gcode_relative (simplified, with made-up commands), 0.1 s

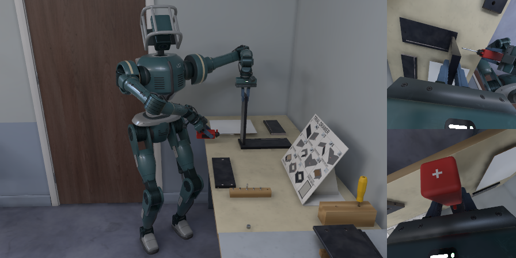R 258 189 76, 19 67 -72, -85 48 22, 42. L 351 355 281, 0 0 -100, -48 -88 0, 15. Base. Camera 1792 -842 829, -80 48 -36, 51 86 -1

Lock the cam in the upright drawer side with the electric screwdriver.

T1 G91 G1 X-1.5 Y-19.1 Z6.9 A0.0 B0.0 C0.0 S32.0
T2 G91 G1 X0.0 Y0.0 Z0.0 A0.0 B0.0 C0.0 S0.2
